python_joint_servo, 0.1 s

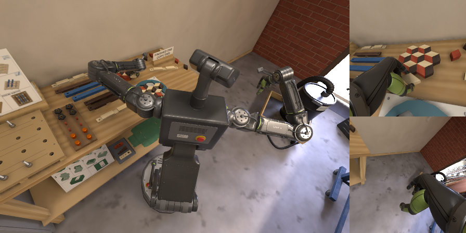R joints 119 99 -80 126 85 -96 40, 330 -432 279, 0 1 -100, 96 -27 0, 29, tips 15 16 124, 15 77 126, 7 43 74, -10 40 66, -22 39 59. L joints 101 62 -116 104 46 -76 135, 544 400 79, 37 -10 -92, -29 -96 -1, 17, tips 15 -25 124, 15 -69 125, 6 -45 63, -10 -43 56, -22 -42 51. Torso joints 421. Base. Camera -446 132 889, 61 -7 -79, 6 -99 14
right.servo_j([2.076, 1.724, -1.395, 2.197, 1.476, -1.677, 0.693])
right.gripper.move(0.029)
right.move_thumb(0.015, 0.016, 0.124)
right.move_index(0.015, 0.077, 0.126)
right.move_middle(0.007, 0.043, 0.074)
right.move_ring(-0.010, 0.040, 0.066)
right.move_little(-0.022, 0.039, 0.059)
left.servo_j([1.756, 1.085, -2.028, 1.818, 0.805, -1.319, 2.350])
left.gripper.move(0.017)
left.move_thumb(0.015, -0.025, 0.124)
left.move_index(0.015, -0.069, 0.125)
left.move_middle(0.006, -0.045, 0.063)
left.move_ring(-0.010, -0.043, 0.056)
left.move_little(-0.022, -0.042, 0.051)
torso.move(0.421)
base.move(0.000, 0.000, 0.000)

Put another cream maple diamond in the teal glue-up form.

right.servo_j([2.077, 1.723, -1.394, 2.195, 1.477, -1.678, 0.693])
right.move_thumb(0.015, 0.017, 0.124)
right.move_ring(-0.010, 0.040, 0.065)
right.move_little(-0.021, 0.039, 0.059)
left.servo_j([1.734, 0.997, -1.994, 1.888, 0.826, -1.437, 2.464])
left.gripper.move(0.002)
left.move_thumb(0.016, -0.036, 0.121)
left.move_index(0.016, -0.058, 0.122)
left.move_little(-0.021, -0.041, 0.051)
